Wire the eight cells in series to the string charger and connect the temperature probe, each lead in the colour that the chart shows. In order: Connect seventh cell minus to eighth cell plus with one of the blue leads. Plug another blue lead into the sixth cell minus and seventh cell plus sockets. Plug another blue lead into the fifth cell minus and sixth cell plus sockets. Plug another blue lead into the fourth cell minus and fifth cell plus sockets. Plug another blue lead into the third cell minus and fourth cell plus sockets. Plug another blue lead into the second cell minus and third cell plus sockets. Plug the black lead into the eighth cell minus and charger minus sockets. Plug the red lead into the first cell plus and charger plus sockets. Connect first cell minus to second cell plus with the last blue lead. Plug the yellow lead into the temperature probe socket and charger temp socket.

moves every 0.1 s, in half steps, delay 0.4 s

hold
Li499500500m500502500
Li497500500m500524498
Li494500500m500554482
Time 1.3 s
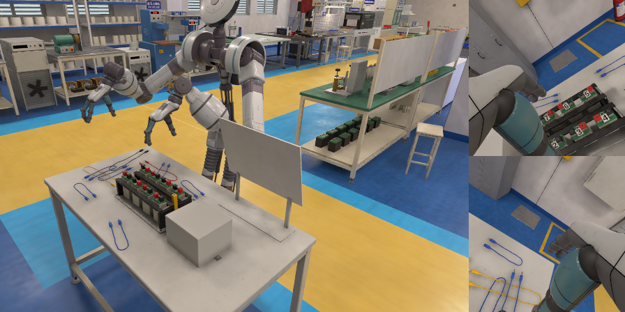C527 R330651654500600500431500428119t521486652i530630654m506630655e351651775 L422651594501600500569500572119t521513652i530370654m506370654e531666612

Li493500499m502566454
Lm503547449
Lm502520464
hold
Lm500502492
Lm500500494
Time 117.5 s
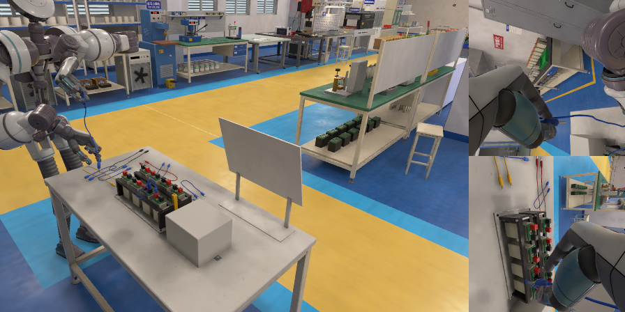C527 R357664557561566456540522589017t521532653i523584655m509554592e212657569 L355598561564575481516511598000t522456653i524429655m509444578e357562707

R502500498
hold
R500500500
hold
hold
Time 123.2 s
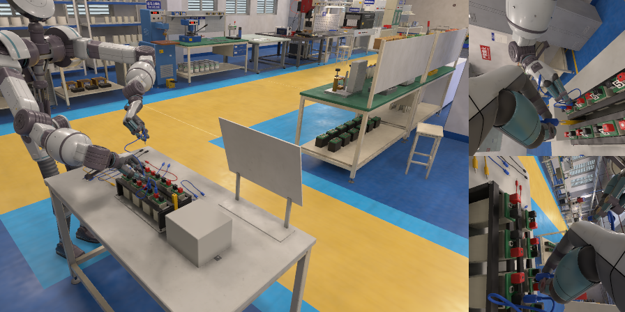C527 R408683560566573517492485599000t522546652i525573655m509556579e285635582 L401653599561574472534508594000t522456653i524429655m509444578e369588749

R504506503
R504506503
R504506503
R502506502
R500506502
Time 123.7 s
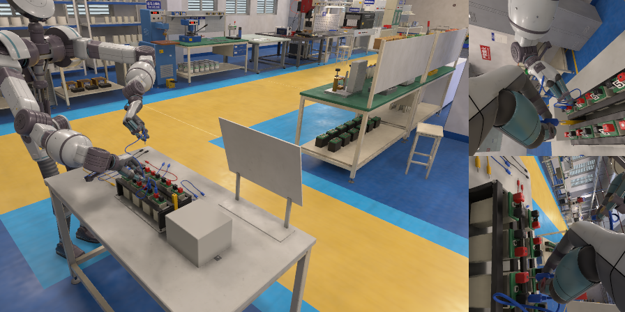C527 R408686560566573517492485599000t522546652i525573655m509556579e285635582 L401653599561574472534508594000t522456653i524429655m509444578e369588749

R498506500
R498506498
hold
R500504500
Rt503510497
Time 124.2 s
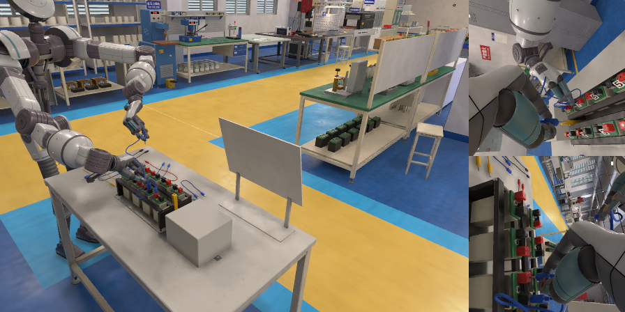C527 R408687560566573517492485599000t522546652i525573655m509556579e286635583 L401653599561574472534508594000t522456653i524429655m509444578e369588749

hold
Rt504513496i502485495
R500506498498500500500t505523492i504476491m500500501
R500510498496500499500t505527489i505473488
R500516498496500499500i504472488
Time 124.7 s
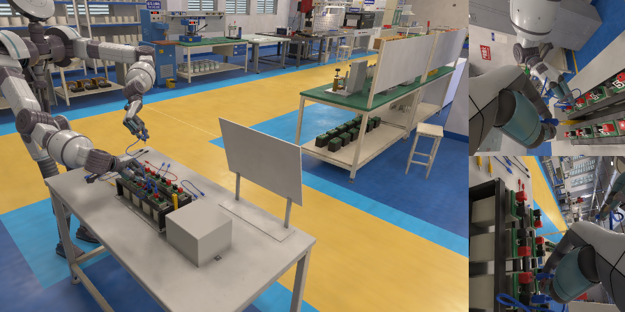C527 R408688560566573517492485599000t522546652i525573655m509556579e286635583 L401653599561574472534508594000t522456653i524429655m509444578e369588749

R499520496496500499500m500500499
R501520494
R499524492i503471487
R501524492 L502502498
R501522492
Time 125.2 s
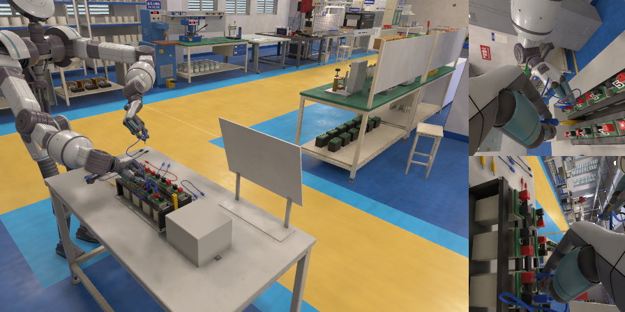C527 R408689560566573516491487599000t521548652i525573655m509556579e286635583 L401653599561574471534508594000t522456653i524429655m509444578e369588749

R501516492t508524491
hold
hold
hold
R501506496t509524491
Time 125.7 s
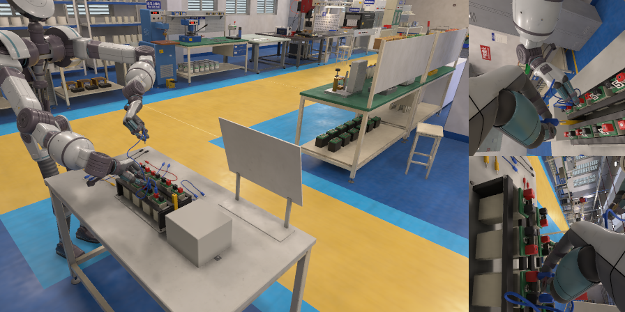C527 R408691560567573516491487599000t520549651i527574655m509556578e287635584 L401653600561574471534508594000t522456653i524429655m509444578e369589749

R500498498t504519492i501478491
R500498498t501507498i500492498
Rt500500499i500501500
hold
Rt500499500i500500499
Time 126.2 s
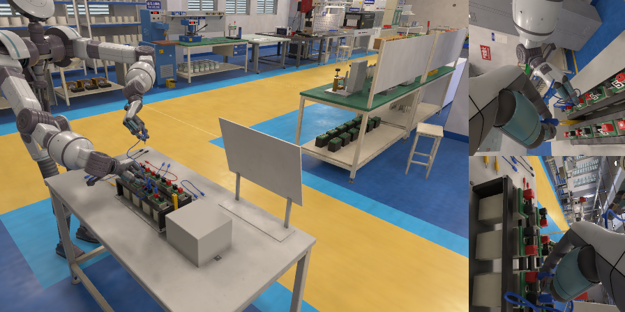C527 R408691560567573515491487599000t520549652i527574655m509556578e287635584 L401654600561574471534508594000t522456653i524429655m509444578e369589749

R502500500t500499500i500500499
Rt500497500i500502499
Rt500496500i500503500
Rt500497500i500503500
Rt500496500i499501500m500499503
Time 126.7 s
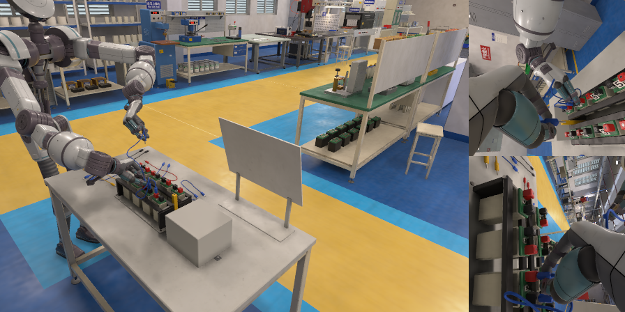C527 R408691560566573515491488599000t519547652i527577655m509556578e286636584 L401653599561574471534508594000t522456653i524429655m509444578e369588749

R498502500t502495501i498499500m500498508
R494500499i497498500m500498509
R486498498t502497501m500499509
R474490496m499501506
R463482492t500499500i499500500m499501504 L498502498
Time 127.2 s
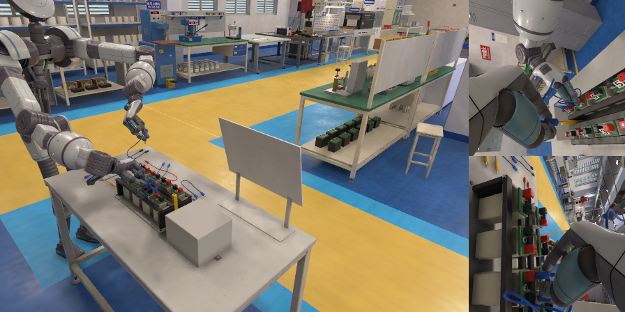C527 R408691560567573515491488599004t519542652i527580655m509555580e286636584 L401653599561574471534508594000t522456653i524429655m509444578e369588749

R451464488 L489508490
R444450483m500500501 L479516480
R440440470m500500501 L460532463
R443434452 L444544446
R448434435 L436554435502502498500
